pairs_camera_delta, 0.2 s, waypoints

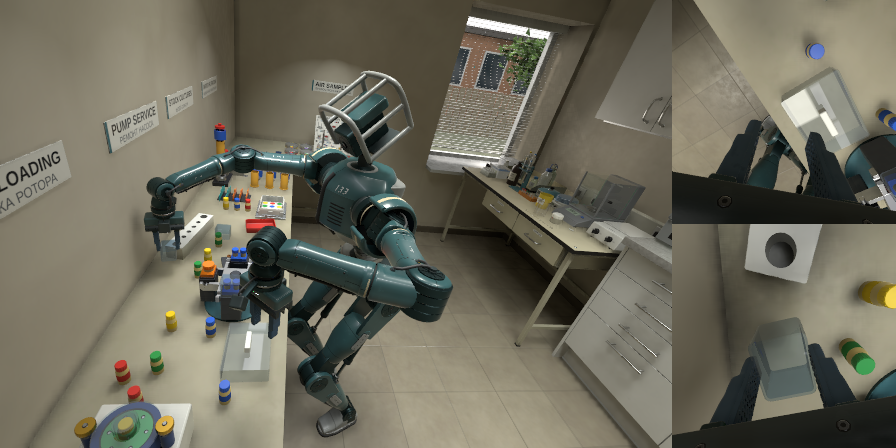R -564 74 1079, -14 87 47, 92 -6 38, 46. L -157 221 702, -14 87 48, -79 -39 48, 44. Base. Camera 762, 14 -87 -48

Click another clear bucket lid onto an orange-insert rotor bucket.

R: position x=+9 y=-45 z=-25 rotation rx=-0.1 ry=+0.4 rz=+0.2 grip=-8 | L: position x=+0 y=+0 z=+0 rotation rx=+0.0 ry=+0.1 rz=+0.1 | base forward=+0 left=+0 turn_left=+0.0
